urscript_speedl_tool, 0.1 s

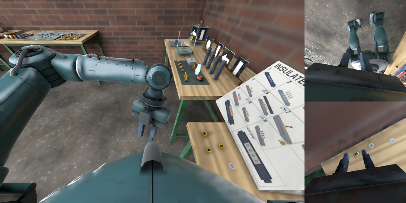R 840 335 75, 40 91 -11, -27 0 -96, 40. L -21 335 158, -19 91 -37, 89 0 -46, 29. Base. Head 0 46. Camera 456, 0 72 70, 100 0 0

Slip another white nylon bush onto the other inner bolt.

speedl(in_tool([-0.036, -0.003, 0.077, 0.00, 0.00, 0.00]), a=5) # right
rq_move(163) # right
speedl(in_tool([0.000, 0.000, 0.000, 0.00, 0.00, 0.00]), a=5) # left
rq_move(187) # left
set_base([0.000, 0.000, 0.00])
set_head([0.00, 0.00])
